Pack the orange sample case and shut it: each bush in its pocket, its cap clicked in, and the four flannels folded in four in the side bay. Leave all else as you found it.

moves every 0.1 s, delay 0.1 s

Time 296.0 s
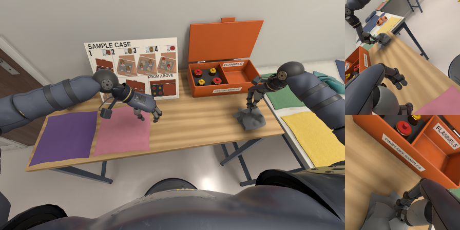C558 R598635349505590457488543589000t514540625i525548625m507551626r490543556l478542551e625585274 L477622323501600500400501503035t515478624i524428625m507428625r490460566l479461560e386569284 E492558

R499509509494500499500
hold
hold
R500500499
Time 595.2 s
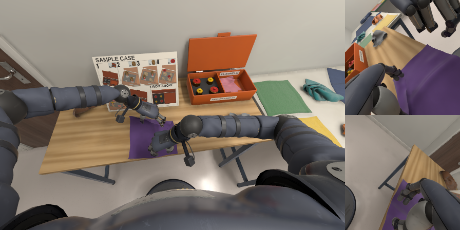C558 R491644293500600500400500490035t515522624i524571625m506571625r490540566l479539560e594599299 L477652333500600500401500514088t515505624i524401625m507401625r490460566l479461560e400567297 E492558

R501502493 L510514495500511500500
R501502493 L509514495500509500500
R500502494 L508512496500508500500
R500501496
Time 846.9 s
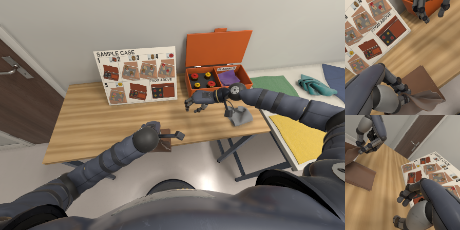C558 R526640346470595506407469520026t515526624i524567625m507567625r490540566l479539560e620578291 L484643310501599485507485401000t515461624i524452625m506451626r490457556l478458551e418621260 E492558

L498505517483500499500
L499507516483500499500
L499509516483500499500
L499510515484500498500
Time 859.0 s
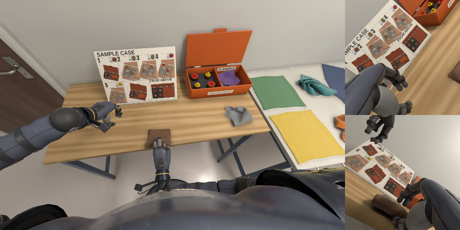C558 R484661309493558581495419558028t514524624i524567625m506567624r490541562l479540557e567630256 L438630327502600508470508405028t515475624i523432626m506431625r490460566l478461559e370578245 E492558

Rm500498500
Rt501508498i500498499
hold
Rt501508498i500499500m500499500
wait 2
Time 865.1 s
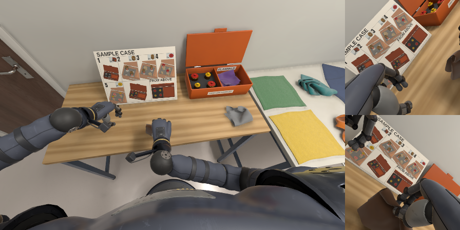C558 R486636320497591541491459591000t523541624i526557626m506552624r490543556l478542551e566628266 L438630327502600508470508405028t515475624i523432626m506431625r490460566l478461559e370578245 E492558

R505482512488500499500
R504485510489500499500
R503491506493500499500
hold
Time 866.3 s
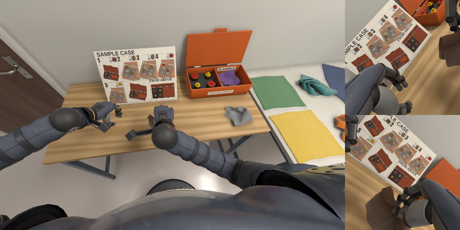C558 R489629324498597524490476597000t524540624i526556626m505551624r490543556l478542551e561627270 L438630327502600508470508405028t515475624i523432626m506431625r490460566l478461559e370578245 E492558

hold
hold
hold
Rt498540476
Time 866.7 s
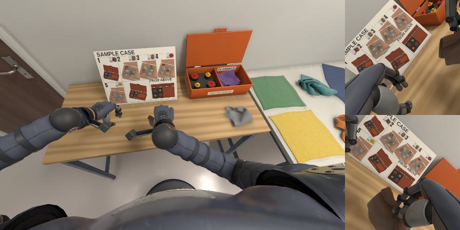C558 R489629324498597524490476597000t524540624i526557626m505550623r490543556l478542551e561627270 L438630327502600508470508405028t515475624i523432626m506431625r490460566l478461559e370578245 E492558

hold
hold
hold
hold
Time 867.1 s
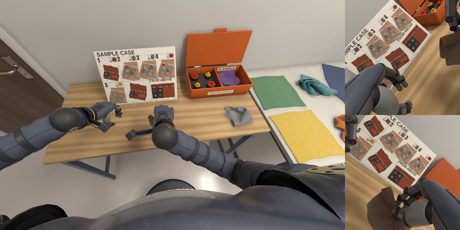C558 R489629324498597524490476597000t524540624i526557626m505550623r490543556l478542551e561627270 L438630327502600508470508405028t515475624i523432626m506431625r490460566l478461559e370578245 E492558

hold
hold
hold
hold
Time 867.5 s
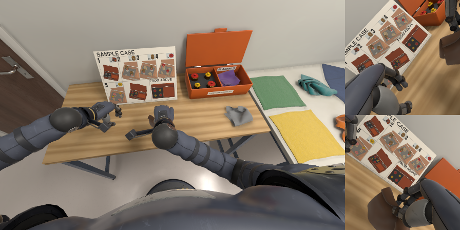C558 R489629324498597524490476597000t524540624i526557626m505550623r490543556l478542551e561627270 L438630327502600508470508405028t515475624i523432626m506431625r490460566l478461559e370578245 E492558

hold
hold
hold
hold
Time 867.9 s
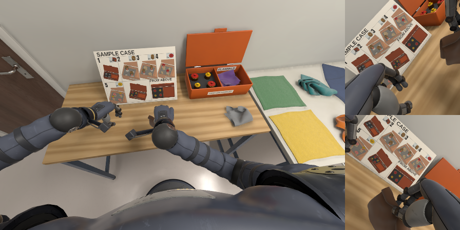C558 R489629324498597524490476597000t524540624i526557626m505549623r490543556l478542551e561627270 L438630327502600508470508405028t515475624i523432626m506431625r490460566l478461559e370578245 E492558

hold
hold
hold
hold
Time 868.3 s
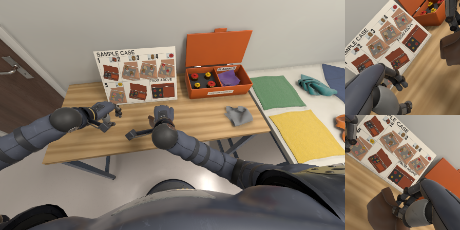C558 R489629324498597524490476597000t524540624i526557626m505549623r490543556l478542551e561627270 L438630327502600508470508405028t515475624i523432626m506431625r490460566l478461559e370578245 E492558

hold
hold
hold
R508499502499499500500t497538478i493479491m499487492
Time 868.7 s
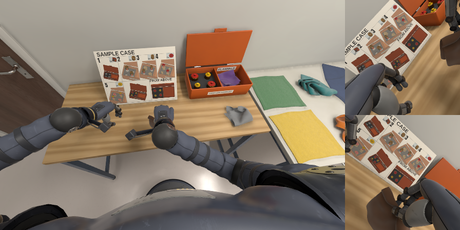C558 R489629324498597524490476597000t524540624i526557626m505549623r490543556l478542551e561627270 L438630327502600508470508405028t515475624i523432626m506431625r490460566l478461559e370578245 E492558

R517498504t497536480i494480491m499488493e516498504
R526496506498498500500t496535481i493481492m499489493e524496504
R533496508496498499500t496534483e528495503
R537496509496498499500t496531484m498492496e532493501
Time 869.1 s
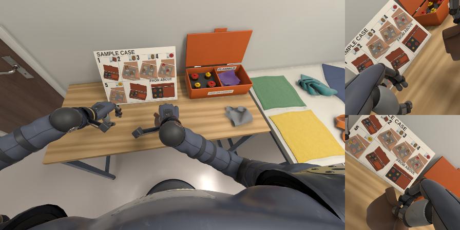C558 R497628326498598521487479597000t524542623i518557626m506547621r490543556l478542551e570626272 L438630327502600508470508405028t515475624i523432626m506431625r490460566l478461559e370578245 E492558

R538496509496497499500i502481492e534492501
R539495508496497499500t496529485m499494497e535491500
R540495509496497499500e535489499
R539495509496498499500e536486498
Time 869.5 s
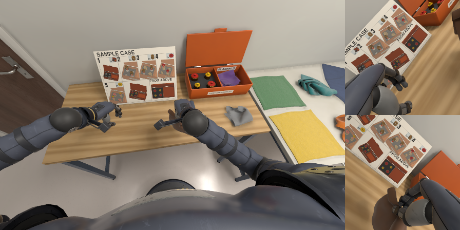C558 R513626330498599515483485597000t526542624i522557626m507547622r490543556l478542551e585622271 L438630327502600508470508405028t515475624i523432626m506431625r490460566l478461559e370578245 E492558

R539495509496498499500e536484498
R539496509496497499500
R539496509496497500500i498482492
R539495509496498500500
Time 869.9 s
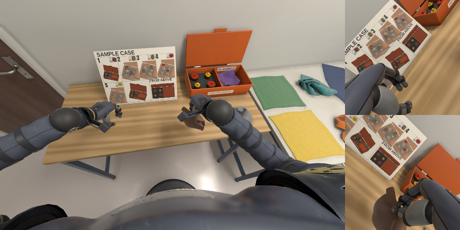C558 R530624333499600509479491597000t526542624i522557626m507547622r490543556l478542551e600615270 L438630327502600508470508405028t515475624i523432626m506431625r490460566l478461559e370578245 E492558

R540496508496498499500
R540497508497498499500
R540498508497498499500
R539498508497498499500
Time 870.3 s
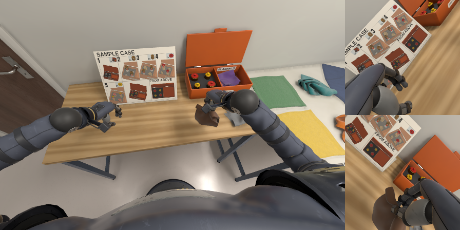C558 R547623337499600504476496597000t527542624i524557626m507547622r490543556l478542551e614605265 L438630327502600508470508405028t515475624i523432626m506431625r490460566l478461559e370578245 E492558

R539498507497498499500
R540498507498498499500
R540498507498498499500
R540498506498498500500
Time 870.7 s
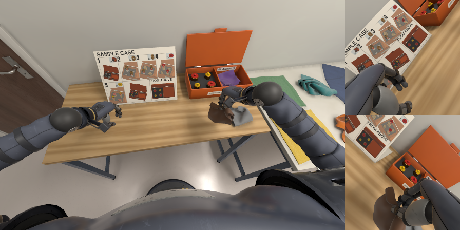C558 R564622340501600500473500596000t527542624i524557626m507547622r490543556l478542551e624594259 L438630327502600508470508405028t515475624i523432626m506431625r490460566l478461559e370578245 E492558

R540499506498498500500
R540499506498498499500
R539499507498498499500
R539499507498498499500
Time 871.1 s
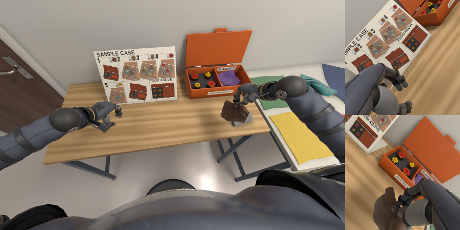C558 R581622342501600497470503595000t527542624i524556626m507547622r490543556l478542551e630586254 L438630327502600508470508405028t515475624i523432626m506431625r490460566l478461559e370578245 E492558

R539499506498498499500
R538499506498498499500
R535499505
R528500504499499499500
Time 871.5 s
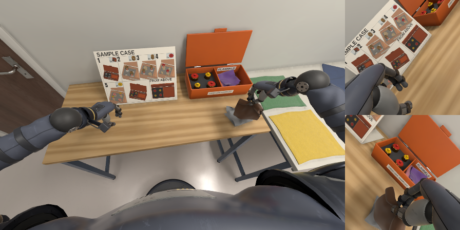C558 R597621345502600494467506594000t527542624i524556626m507547622r490543556l478542551e632582251 L438630327502600508470508405028t515475624i523432626m506431625r490460566l478461559e370578245 E492558

R521500503499499499500
R512499502
hold
hold
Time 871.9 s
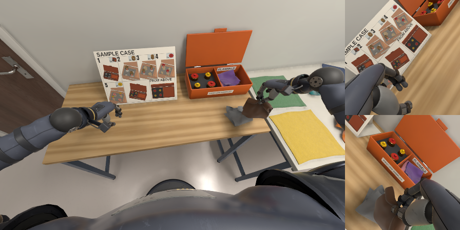C558 R605621346503600493466507594000t527542624i524556626m507547622r490543556l478542551e632581251 L438630327502600508470508405028t515475624i523432626m506431625r490460566l478461559e370578245 E492558

hold
hold
B501500500
B509500500
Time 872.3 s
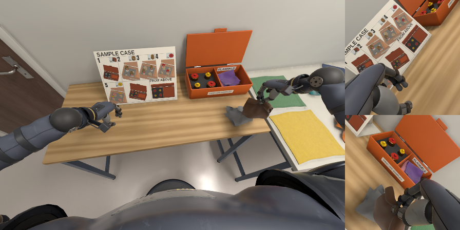C558 R604621346503600493466507594000t527542624i524556626m507547622r490543556l478542551e632581251 L438630327502600508470508405028t515475624i523432626m506431625r490460566l478461559e370578245 E492558

B524500500
B539500500
B549500499
B552500499
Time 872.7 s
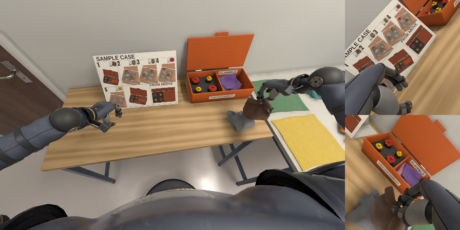C558 R604621346503600494466507594000t527542624i524556626m507547622r490543556l478542551e632581252 L438630327502600508470509405028t515475624i523432626m506431625r490460566l478461559e370578246 E492558

R500501502 B547500499
B536500500
B520500500
hold
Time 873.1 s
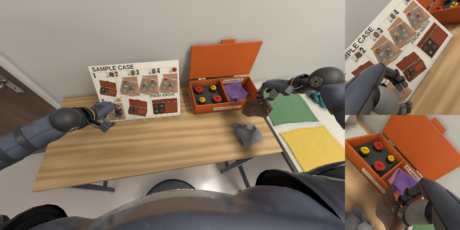C558 R605622346503600493466508594000t527542624i524556626m507547622r490543556l478542551e633581249 L438630326502600508470508405028t515475624i523432626m506431625r490460566l478461559e370578244 E492558

hold
hold
hold
hold
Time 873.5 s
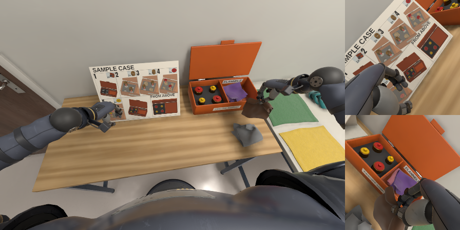C558 R604621346503600494466507594000t527542624i524556626m507547622r490543556l478542551e632581252 L438630327502600508470509405028t515475624i523432626m506431625r490460566l478461559e370578246 E492558

hold
hold
hold
hold
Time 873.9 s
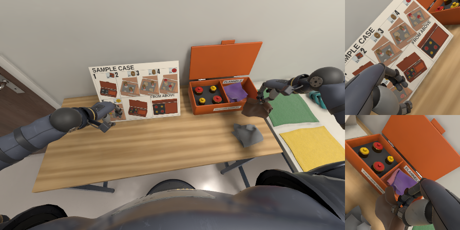C558 R604621346503600493466507594000t527542624i524556626m507547622r490543556l478542551e632581251 L438630327502600508470508405028t515475624i523432626m506431625r490460566l478461559e370578245 E492558

hold
hold
hold
hold
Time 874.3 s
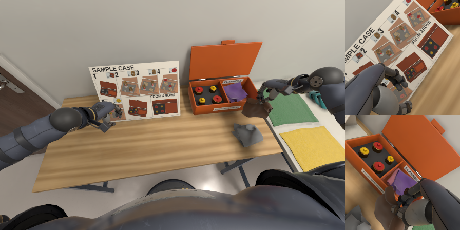C558 R604621346503600493466507594000t527542624i524556626m507547622r490543556l478542551e632581251 L438630326502600508470508405028t515475624i523432626m506431625r490460566l478461559e370578245 E492558

hold
hold
hold
hold
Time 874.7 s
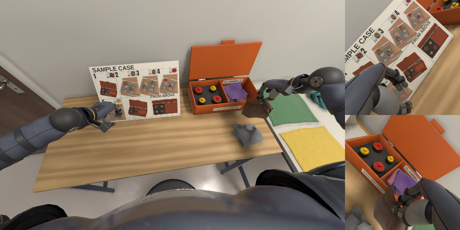C558 R604621346503600493466507594000t527542624i524556626m507547622r490543556l478542551e632581251 L438630327502600508470508405028t515475624i523432626m506431625r490460566l478461559e370578245 E492558

hold
hold
R499502504499495500500
R498504508498489499500
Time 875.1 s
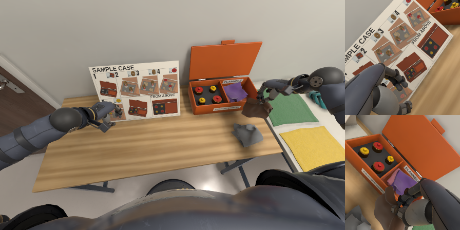C558 R604622347503600493464508593000t527542624i524556626m507547622r490543556l478542551e633581252 L438630327502600508470508405028t515475624i523432626m506431625r490460566l478461559e370578245 E492558

R498505511497485498500
R497506511497484499500
R497506513497484499500
R497505514497485499500t493529486
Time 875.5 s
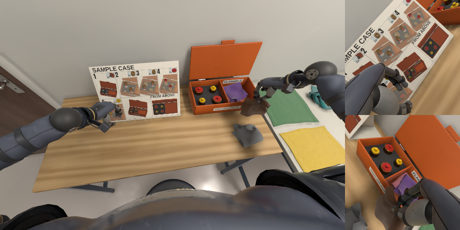C558 R603624351507599489444513582000t527542624i523556626m507547622r490543556l478542551e633577261 L438630327502600508470508405028t515475624i523432626m506431625r490460566l478461559e370578245 E492558

R497504517498488498500
R496504519498491498500
R496504520497494497500
R496503521497495497500
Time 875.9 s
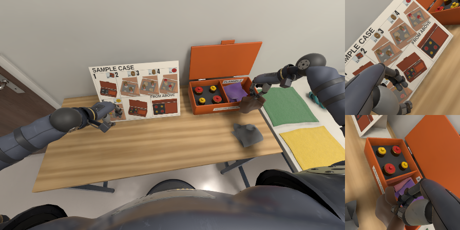C558 R602626359512598487433518572000t527542624i524557626m507547622r490543556l478542551e627582273 L438630327502600508470508405028t515475624i523432626m506431625r490460566l478461559e370578245 E492558

R496502520498496498500
R496502520498496498500
R497504519498497497500
R496505520498497497500
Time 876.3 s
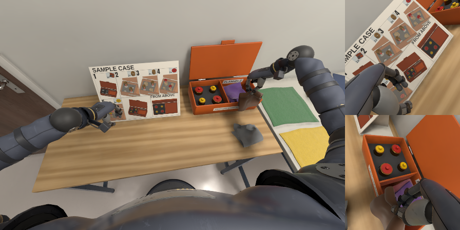C558 R601627367516597484430523568000t527542624i524557626m507547622r490543556l478542551e621585284 L438630327502600508470508405028t515475624i523432626m506431625r490460566l478461559e370578245 E492558

R497506519
R497506519499499499500
R497508518499500499500
R497508518499500498500
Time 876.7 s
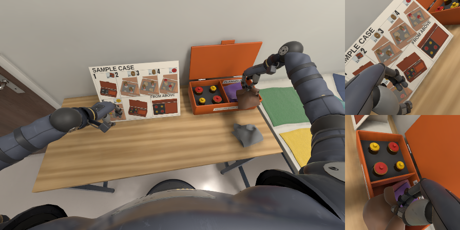C558 R600630376518597482429526566000t527542624i524557626m507547622r490543556l478542551e614586293 L438630327502600508470508405028t515475624i523432626m506431625r490460566l478461559e370578245 E492558

R497509517
R497510517
R498511516501500500500
R498512516502500501500
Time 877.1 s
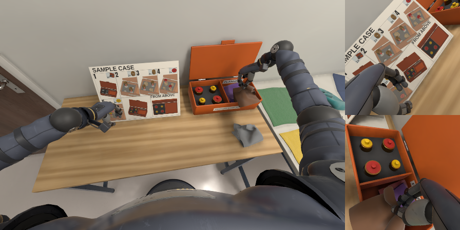C558 R599634383520596481430527566000t527542624i524557626m507547622r490543556l478542551e607585300 L438630327502600508470508405028t515475624i523432626m506431625r490460566l478461559e370578245 E492558

R498512516502500502500
R498511515503500503500
R499510516505500504500
R499509516507500506500
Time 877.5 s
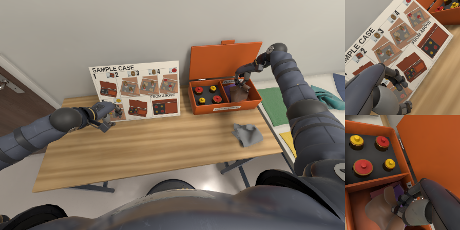C558 R598639390515598485428521567000t527542624i524557626m507547622r490543556l478542551e602585305 L438630327502600508470508405028t515475624i523432626m506431625r490460566l478461559e370578245 E492558

R499507515508500508500
R500505513508500508500
R499503508
hold
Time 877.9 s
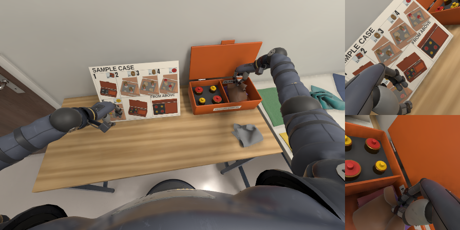C558 R597642395505600495427508568000t527542624i524557626m507547622r490543556l478542551e598585308 L438630327502600508470508405028t515475624i523432626m506431625r490460566l478461559e370578245 E492558

R500499500
hold
hold
hold
R501505502502501502500
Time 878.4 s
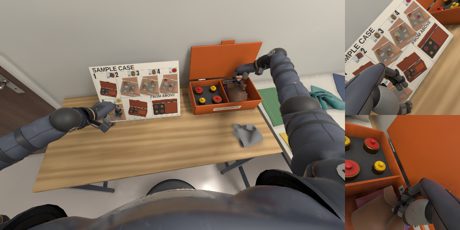C558 R597642395506600495427508568000t527542624i524557626m507547622r490543556l478542551e598585308 L438630327502600508470508405028t515475624i523432626m506431625r490460566l478461559e370578245 E492558

R501509504503503503500
R501512505503504504500
R501513505503503504500
R501513505504503504500
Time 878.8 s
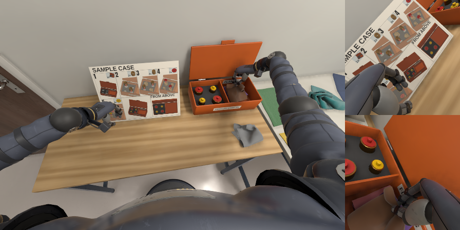C558 R597646397501600498430502571000t527542624i524557626m507547622r490543556l478542551e596585309 L438630327502600508470508405028t515475624i523432626m506431625r490460566l478461559e370578245 E492558

R500513504505504503500
R500513502505504503500
R500512501504503504500
R501507501
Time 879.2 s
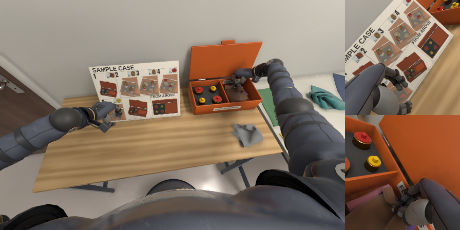C558 R597651399496600505433493574000t527542624i524557626m507547622r490543556l478542551e595588308 L438630327502600508470508405028t515475624i523432626m506431625r490460566l478461559e370578245 E492558

R500503501501501501500
hold
hold
hold
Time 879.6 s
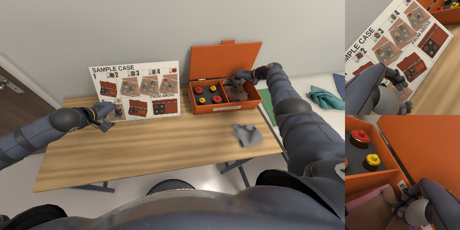C558 R597653399494600506435491575000t527542624i524557626m507547622r490543556l478542551e595588308 L438630327502600508470508405028t515475624i523432626m506431625r490460566l478461559e370578245 E492558

hold
R501500499t492525488i497484494m498495497l500500501
R502499498t490510495i499494497m499504500r500500503
R502499498t488491500i500506499m500515503r500497505l501498504
R502499498t488484501i500510499m500519503r500498505l501498507
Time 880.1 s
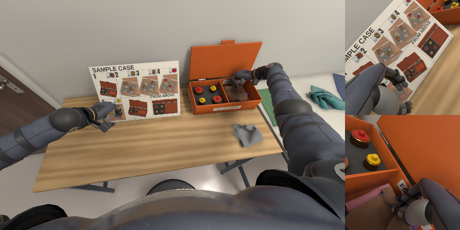C558 R598652399494600506435491575000t526541624i524557626m506549622r490543558l478542552e596588307 L438630327502600508470508405028t515475624i523432626m506431625r490460566l478461559e370578245 E492558

R501499499t488483501i500511500m501519503l501498506
R500500500t493486500m499515501r500500502
R500500501t498496500i500502500m499513501r500500502l500500502
R499499501t501501500r500500502
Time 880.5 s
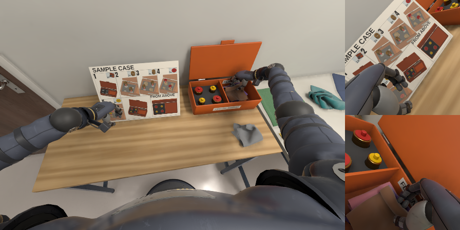C558 R599652398494600506434491575028t513524624i523568626m507565624r490541562l479539558e597589306 L438630327502600508470509405028t515475624i523432626m506431625r490460566l478461559e370578246 E492558

R499499502m498510501r500500502
R500499502t502502500r500500502
R500499502m499507501r500500502
R501498502
